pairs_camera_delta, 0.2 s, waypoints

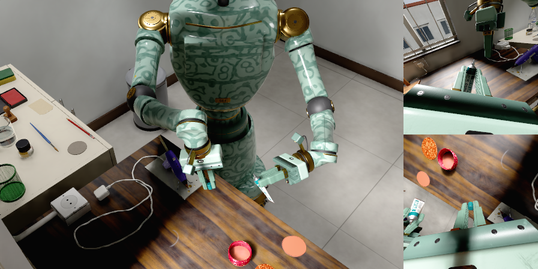R 21 140 1138, 22 79 58, -97 14 18, 13. L 164 129 1114, -90 37 -21, -30 -20 93, 21. Camera 1040, -3 -72 -69

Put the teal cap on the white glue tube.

R: position x=+45 y=-66 z=-50 rotation rx=-18.1 ry=-24.8 rz=-26.8 grip=-3 | L: position x=+1 y=+0 z=+0 grip=-2
